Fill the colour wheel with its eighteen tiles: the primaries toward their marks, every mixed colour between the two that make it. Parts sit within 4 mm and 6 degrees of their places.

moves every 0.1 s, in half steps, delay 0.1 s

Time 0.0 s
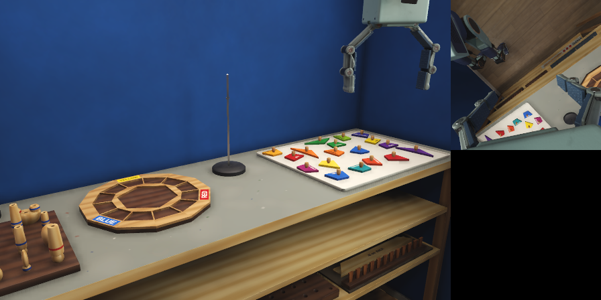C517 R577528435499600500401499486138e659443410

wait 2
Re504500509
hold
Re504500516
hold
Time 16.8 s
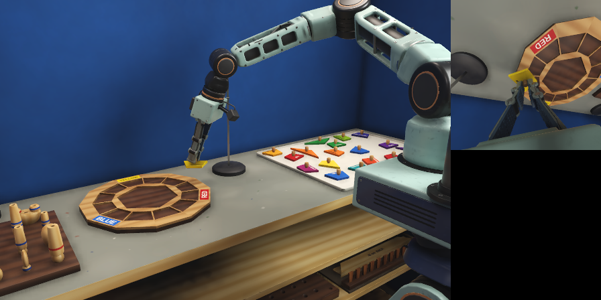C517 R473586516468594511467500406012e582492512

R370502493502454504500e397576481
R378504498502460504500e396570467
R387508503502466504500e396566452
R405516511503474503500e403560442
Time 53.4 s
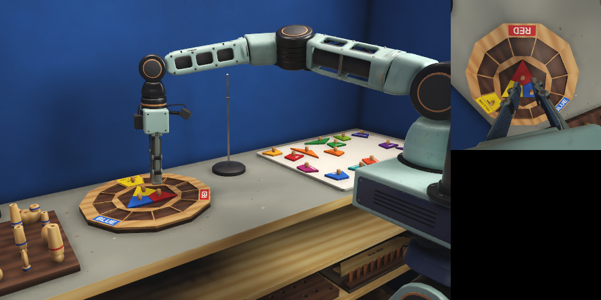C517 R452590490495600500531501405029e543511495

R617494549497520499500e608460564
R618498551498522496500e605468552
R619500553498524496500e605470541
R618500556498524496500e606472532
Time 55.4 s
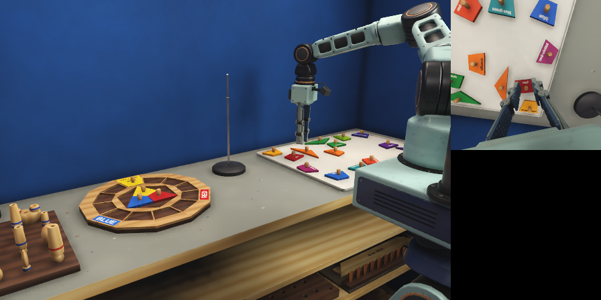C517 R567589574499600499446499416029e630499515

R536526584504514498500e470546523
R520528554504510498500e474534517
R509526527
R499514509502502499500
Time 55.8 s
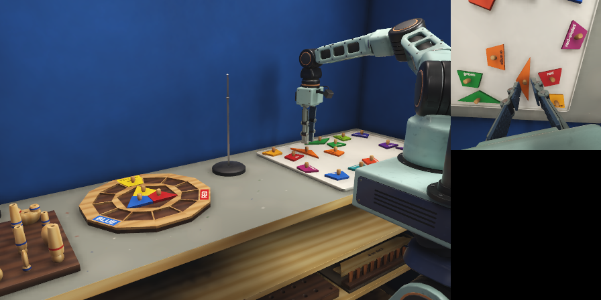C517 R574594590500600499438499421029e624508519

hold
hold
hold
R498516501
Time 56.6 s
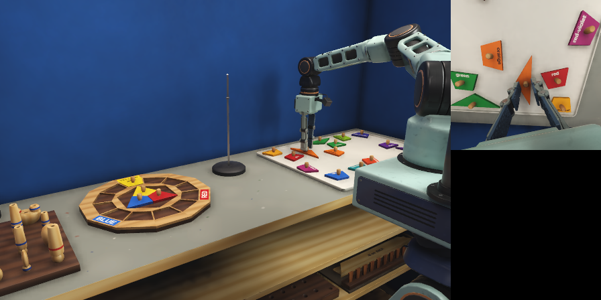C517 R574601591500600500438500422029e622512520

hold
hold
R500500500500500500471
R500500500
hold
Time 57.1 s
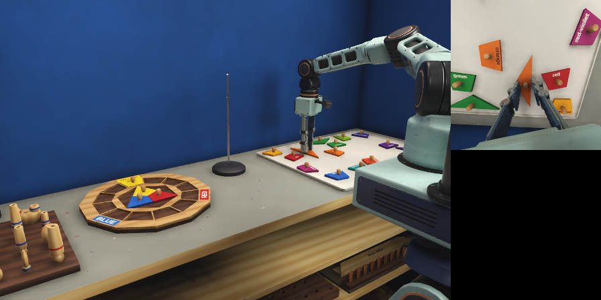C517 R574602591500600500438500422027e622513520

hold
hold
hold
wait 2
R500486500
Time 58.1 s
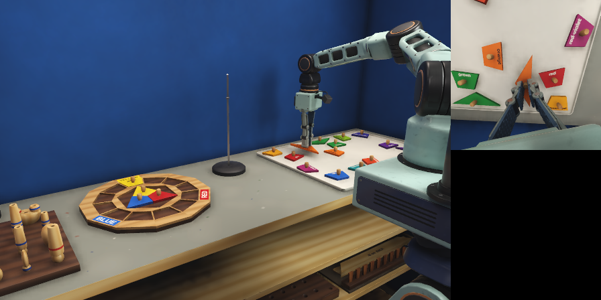C517 R573596589500600500438500421012e624509519

R451466395500492500500e526442474
R441484388498490501500e511454480
R433492387496488500500e497464486
R425498390496488502500e483472494
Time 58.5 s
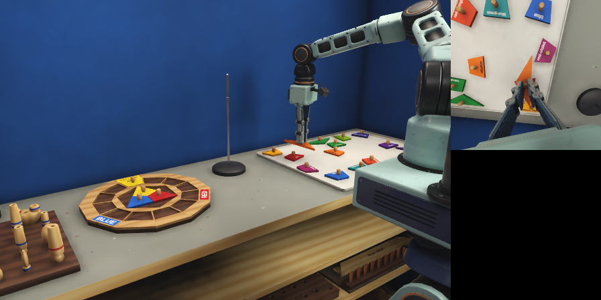C517 R563588568500600501442501418012e629496514

R421500396498488501500e471478499
R414500401498486501500e456484503
R408500406498486501500e444490506
R403500414498486501500e432496508
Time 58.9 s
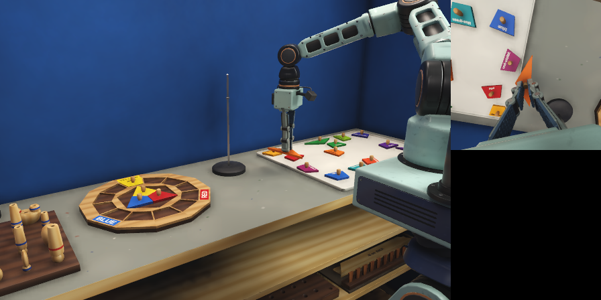C517 R546588544500600501451501413012e623490513

R399500420498488501500e422502510
R392500425498488501500e413506509
R389500433500486500500e407512505
R385500441501486502500e400518499
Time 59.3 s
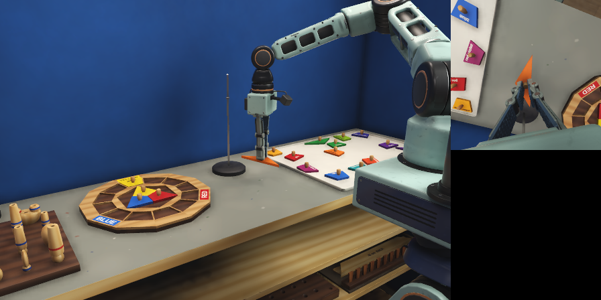C517 R523588526500600500459500409012e606490515

R382502444499488503500e396524495
R379500452499488503500e393526487
R378500459501488502500e390530480
R375502464501488502500e387536471
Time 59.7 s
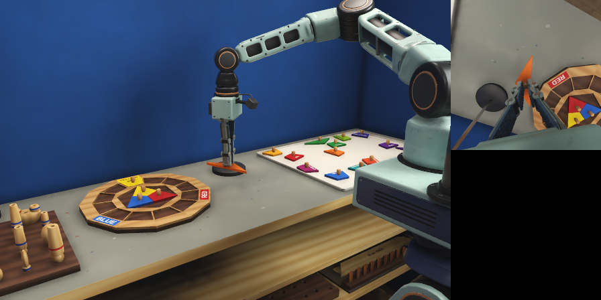C517 R497588514500600499469499405012e582495513

R374504471501486502500e387540460
R376506477501488502500e389546450
R380510482502492504500e390550441
R397520490503494503500e403552438
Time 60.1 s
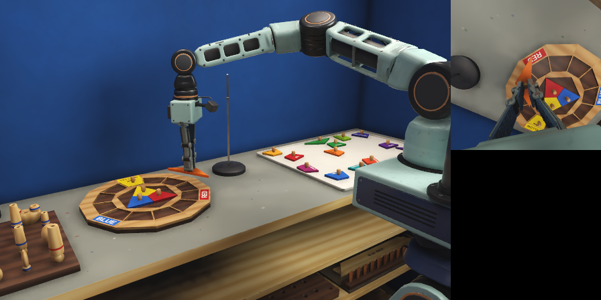C517 R473588508500600499477499403012e556505505

R422530495
R452530498
R475526502
R491520504
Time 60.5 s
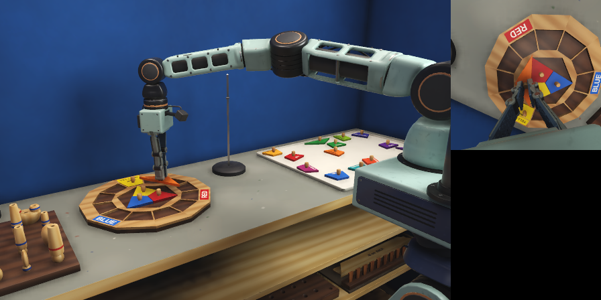C517 R452594504500600499480499402012e539515492

R497516503
R501508502
hold
hold
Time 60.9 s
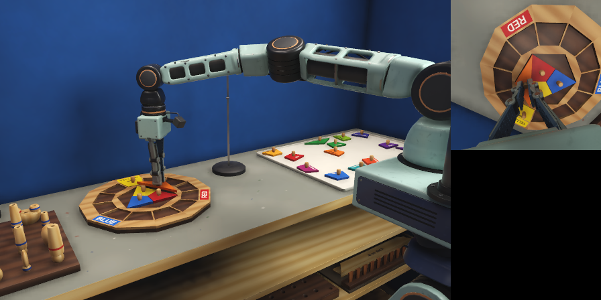C517 R451598505499600500480500402012e538517491

hold
R500504500
R500508500
R500512500
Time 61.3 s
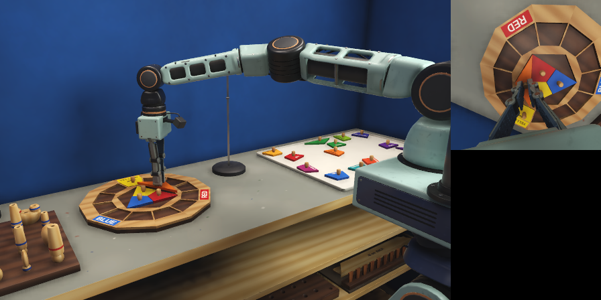C517 R451598505499600500480500402012e538517491

R500512500
R500510500
R500508500
R500506500
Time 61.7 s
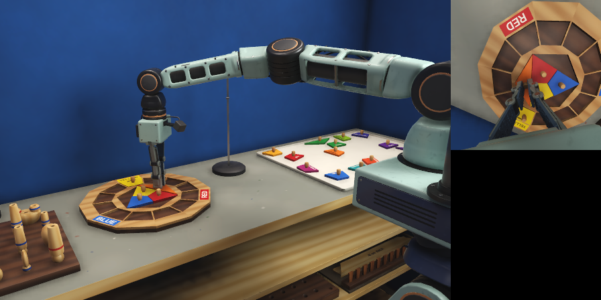C517 R451600505499600500480500402012e537518491

hold
hold
R500500500500498500517
hold
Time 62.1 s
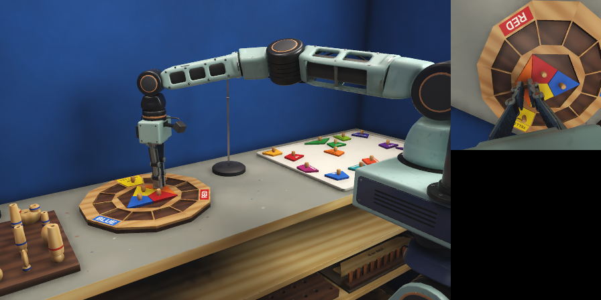C517 R451601505499600500480500402012e537519491

R500500500500500500500
hold
hold
hold
R500488500
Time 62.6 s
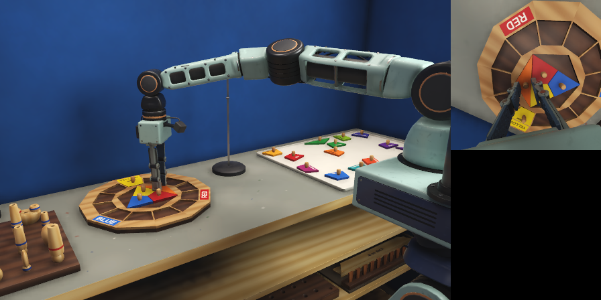C517 R451601505499600500481500402029e537519491

R504472500
R524456505
R551448514e558452548
R584456522e590446567
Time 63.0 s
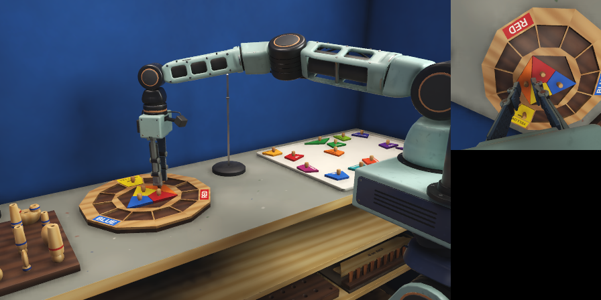C517 R453596505499600500481500402029e540514493

R610470527e608442570
R620484529e614450562
R622492530e616460552
R621496533e612468541
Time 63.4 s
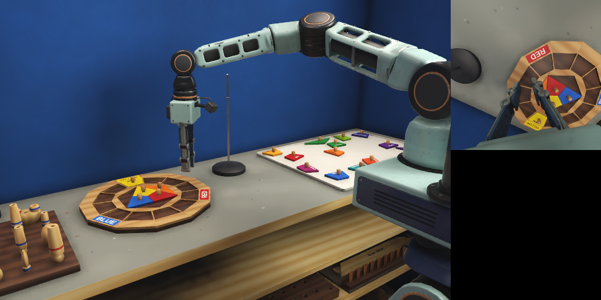C517 R475589511499600501481501402029e562502508

R622498535e610470531
R620500535e609474523
R619500538e607478515
R622500539e609482508
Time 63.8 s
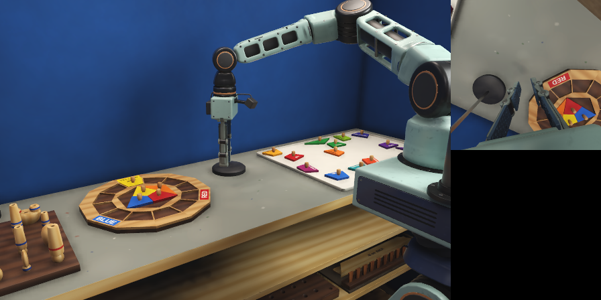C517 R502588518499600501481500402029e587495515

R620500540e608482499
R619500542e603484493
R617500543e601488487
R617500543e598492482
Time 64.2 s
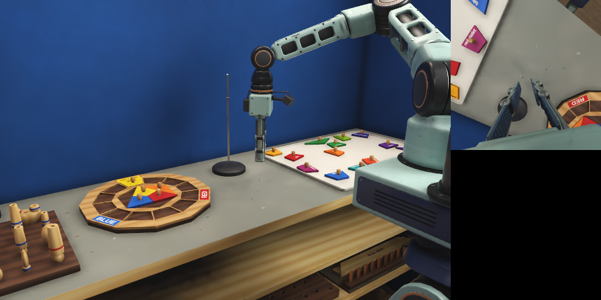C517 R528588527499600500481500402029e612491515

R617500543e594494477
R615500544e590496472
R616500546e585502470
R617500548
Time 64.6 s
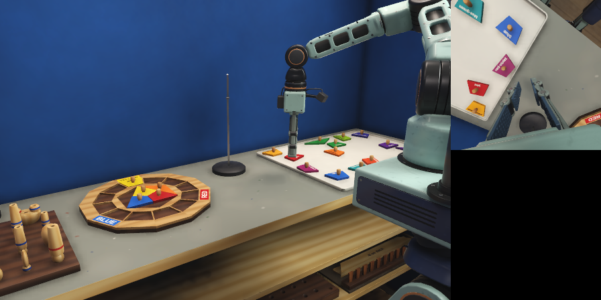C517 R554588537499600500481500402029e633489510

R617502548
R615500548e567504464
R615500550e564514467
R613500549e556516468
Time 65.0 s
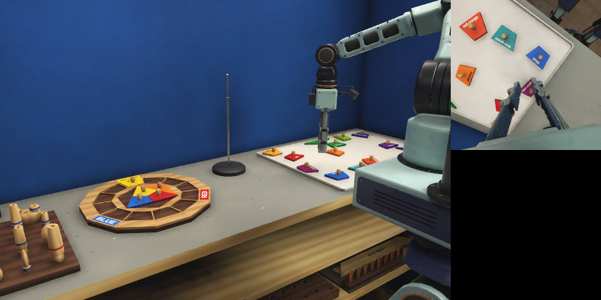C517 R580588547499600500481500402029e650490502

R615502548e548514470
R615502548e543514472
R614500551e536516477
R612500552502498499500e531520481
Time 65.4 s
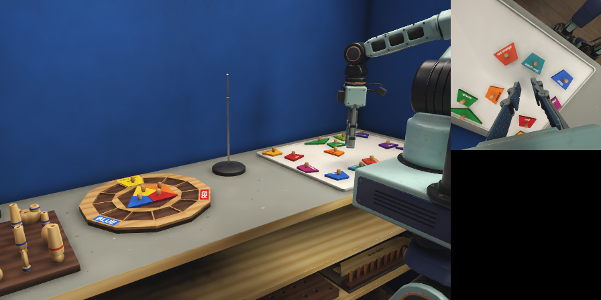C517 R606588558499600500481499402029e662494495

R614500553e525522488
R614502551e519524494
R614502551e513524499
R614502551e509530505
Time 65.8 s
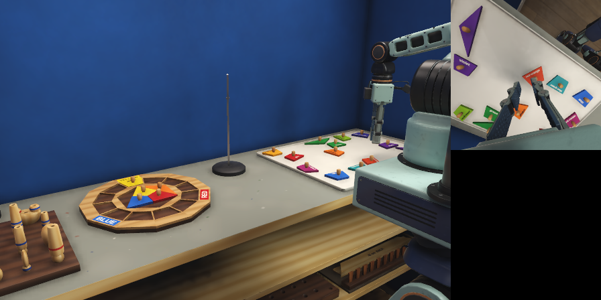C517 R631588570499600500482500402029e668499492

R612502552e501532513
R612506552e493536525
R610510553e484540530
R597518547501500497500e477544533
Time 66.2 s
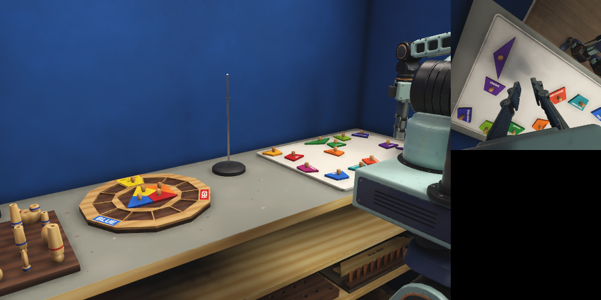C517 R656589581499600499482499402029e668507495

R577524536
R547526524
R520524513
R505514507
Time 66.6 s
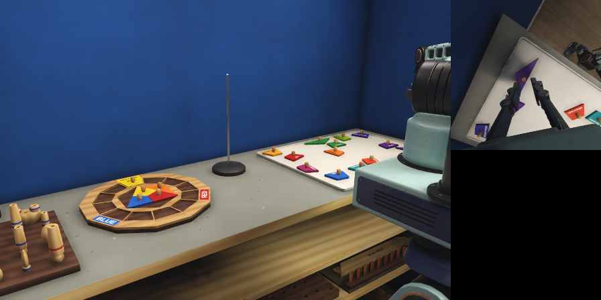C517 R673593588499600499482499402029e663516502

hold
hold
hold
R500516500
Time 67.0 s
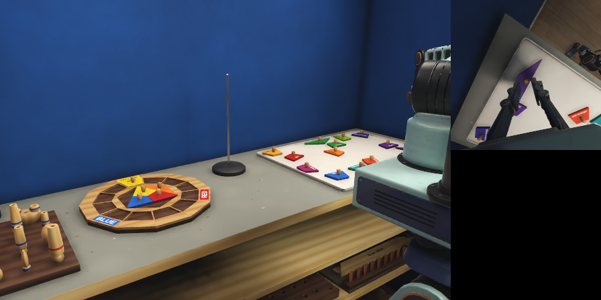C517 R674595589500600500482500402029e662517503

R501532497
R499536498
R500528500
R500516500
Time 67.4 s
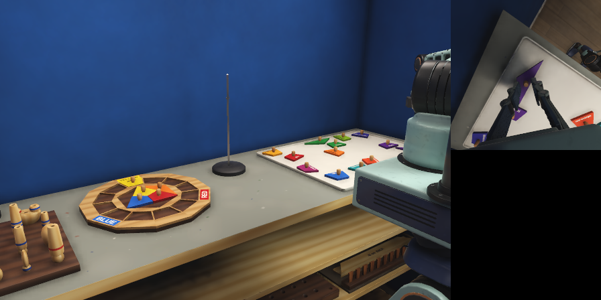C517 R674600589500600500482500402029e663520503

hold
hold
R500500500500500500471
hold
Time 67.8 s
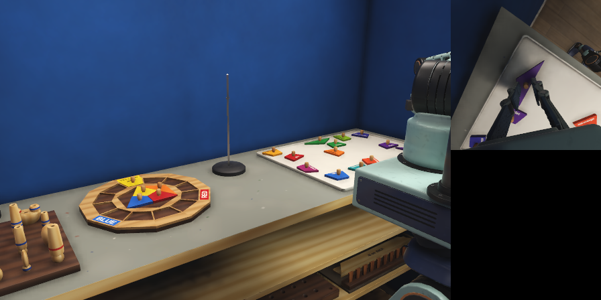C517 R674602589500600500482500402029e663520503

hold
hold
hold
hold
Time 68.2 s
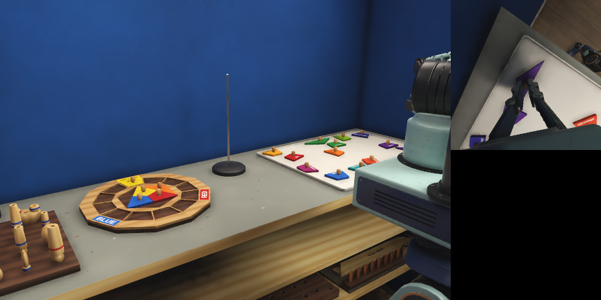C517 R674602589500600500482500402012e663520503

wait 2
R500486500
R497472499
R481454490500502500500
R459444480500504500500e523458471
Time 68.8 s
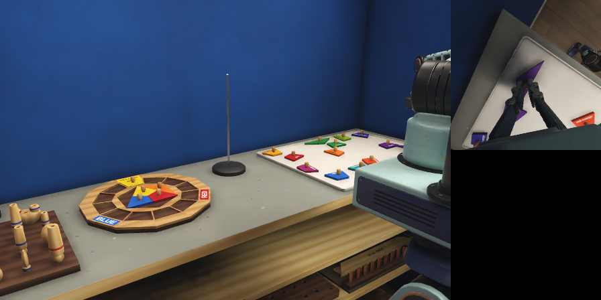C517 R674599589500600500482500402011e663519502

R429448464500506500500
R403464453498510501500
R390480447498514501500e514452471
R385492445499518503500e508460477
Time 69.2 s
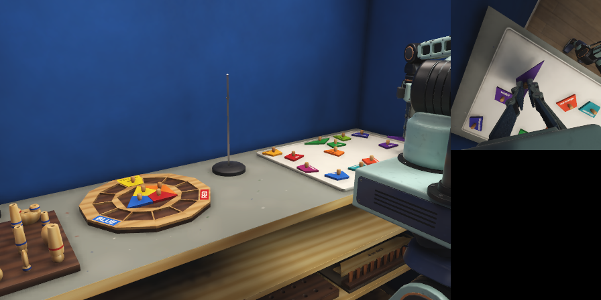C517 R660589582501600501477501403011e668507495

R388498446499522503500e498464486
R388498446497524503500e491466493
R385500445497528503500e483468500
R386500447499530503500e478468505
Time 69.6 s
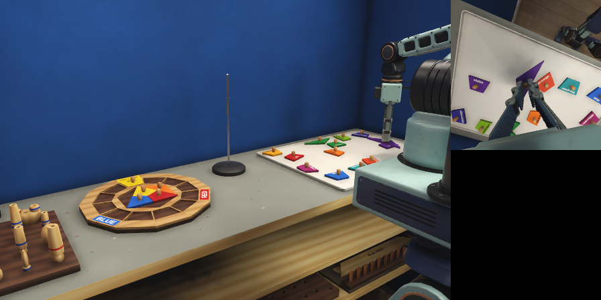C517 R635588570501600500462501407011e668498491

R388500446499528503500e473470509
R388498446498528501500e467470514
R388500446498528501500e461472520
R388500446498530501500e455472523
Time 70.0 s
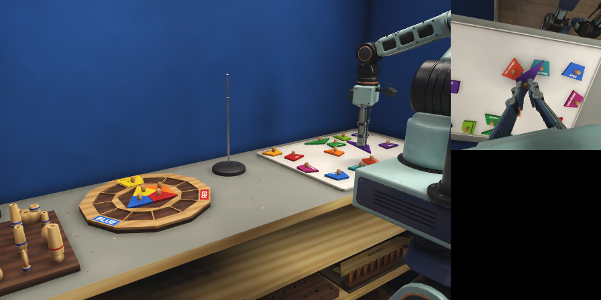C517 R610588557501600500443501418011e662490493

R388500446499530503500e448476526
R388500446499528503500e443476525
R389500446499528503500e440480527
R389500446498530501500e433482527
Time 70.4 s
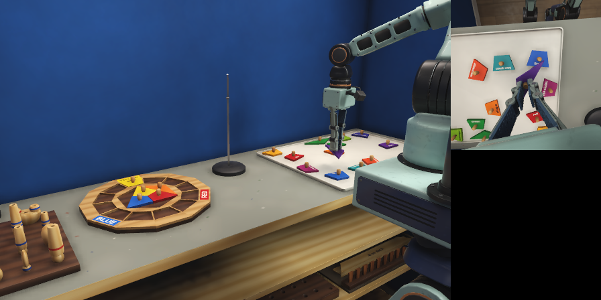C517 R585588546500600500426500432011e650484498

R390500447498530501500e427484528
R388498446500528500500e422484525
R388498446501528502500e417488523
R388500446501530502500e413490520
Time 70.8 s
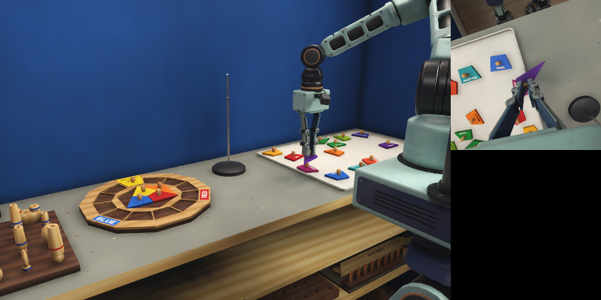C517 R560588534500600500413500450011e633480504

R392500447499528503500e412494516
R389500446499528503500e408498513
R388500448500530500500e405502511
R388500446500530500500e400504504
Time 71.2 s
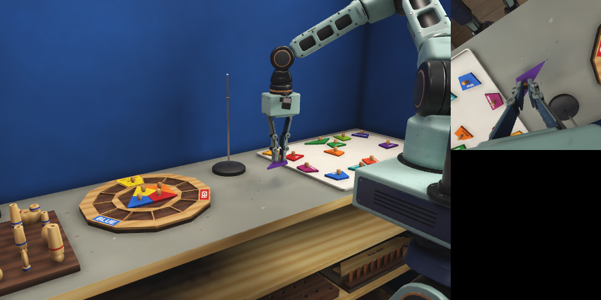C517 R536588522499600500404499470011e613478508

R388500446501528502500e400506498
R389500446501528502500e402510492
R389500446501528502500e402514488
R389500446501528502500e402516482
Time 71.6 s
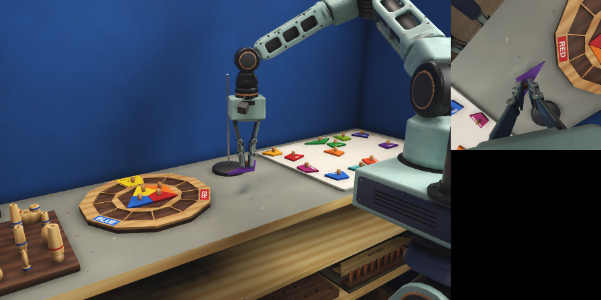C517 R511588510500600500400500492011e590480508

R388500446501528502500e401520475
R388500448501526502500e404526470
R390500447501524502500e406530465
R392502447501520502500e405534459
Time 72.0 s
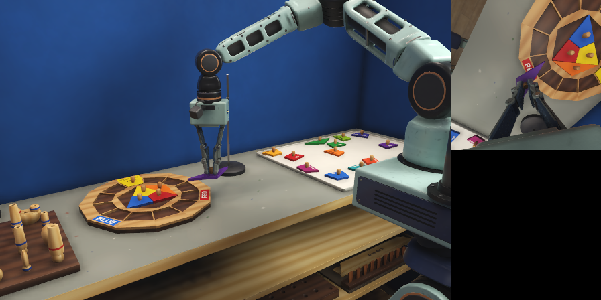C517 R486588498500600500401499514011e567485502

R390506447501514502500e408540453
R398512451501512502500e413546451
R416522458501508502500e427546454
R439530471502504504500e447542465
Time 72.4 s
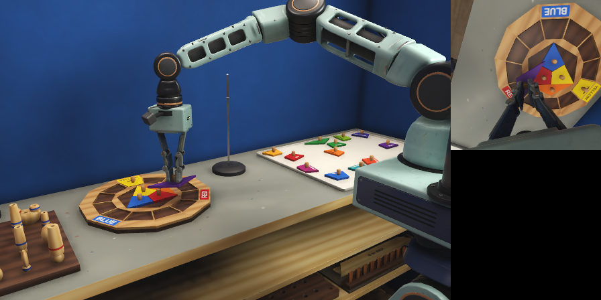C517 R465589487500600500403500525011e546495492

R461530484
R480526493501500502500
R493520499
R498514501
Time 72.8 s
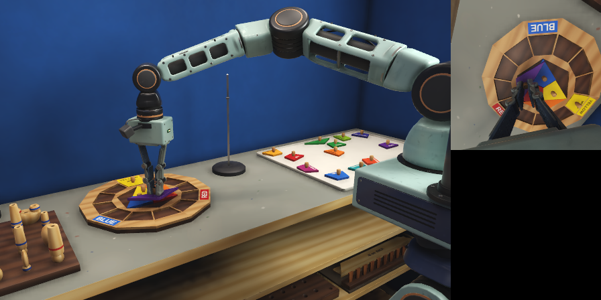C517 R452596481499600500404499528011e538503486

R501508502
hold
R502500499
hold
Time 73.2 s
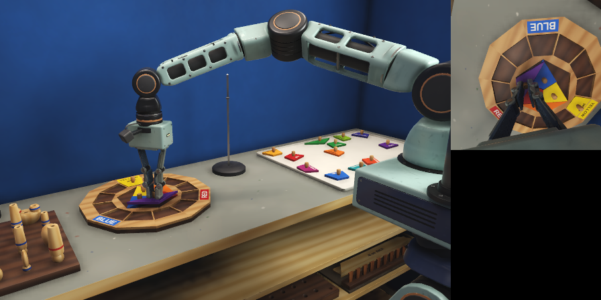C517 R452598481499600501404499528011e537504486

R500500500
R500504500500498500500
R499508498502494499500
R499510498
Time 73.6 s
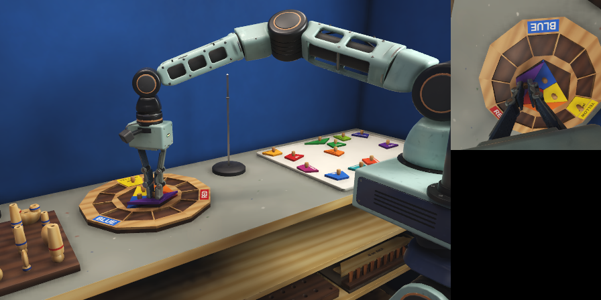C517 R452598481499600501404499527011e537504486

R499512498
R500510500
R500508500
hold
